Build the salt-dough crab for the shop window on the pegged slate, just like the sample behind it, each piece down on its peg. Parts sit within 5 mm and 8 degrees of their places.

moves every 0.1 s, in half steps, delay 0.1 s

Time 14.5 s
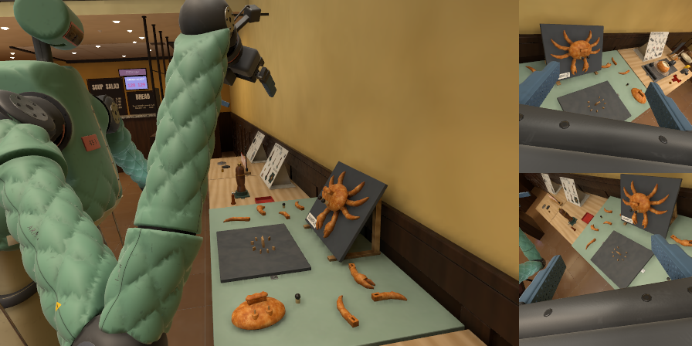C513 R496494441527545585584532456110e450577337 L458507619576534444449479417110e357600643

R498468497e494470505 L498466497e498464494
R498478497e495480504 L495476496e499476496
R498484497e500488503 L495482496e502484499
L498490497
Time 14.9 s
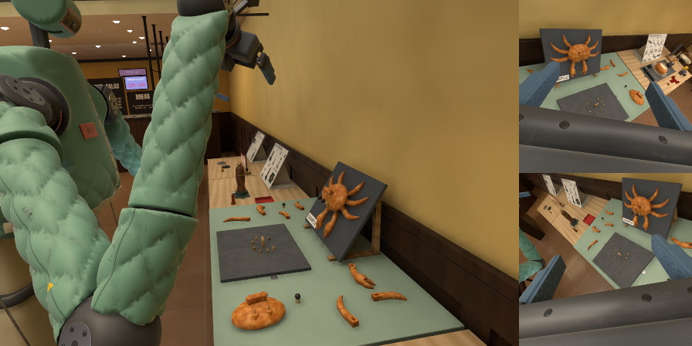C513 R495488441527545585584532456110e448571337 L458501619576534444449479417110e357593642

hold
hold
hold
hold
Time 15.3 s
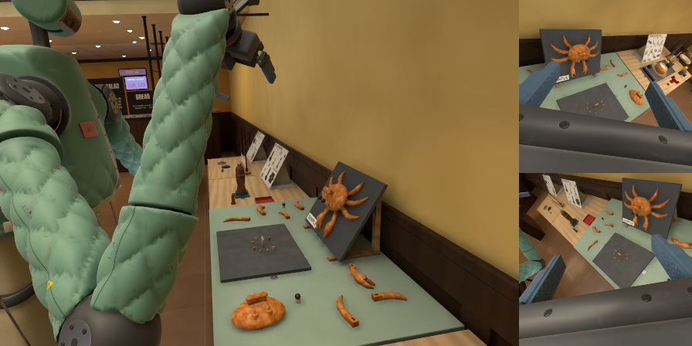C513 R496488441527545585584532456110e448570337 L458501619576534444449479417110e357592642

hold
L499496496
L503496493499502498500
L507496490498506497500
L513496483494508495500e510502497
